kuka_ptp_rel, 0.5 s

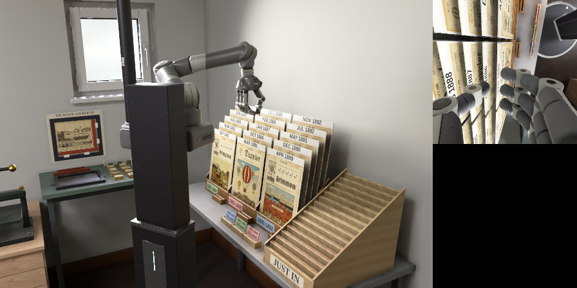R joints -54 79 -109 121 34 119 101, 496 -80 551, 8 -4 -100, -85 52 -9, 17, tips 0 -39 176, 30 2 172, 0 2 172, -30 2 172. Torso joints 991. Base. Camera -1127 -909 820, 82 52 -23, 53 -85 -3

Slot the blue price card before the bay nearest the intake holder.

GRIP(17.0)
SET_base({forward -49.5, left 0.0, turn_left 0.01})
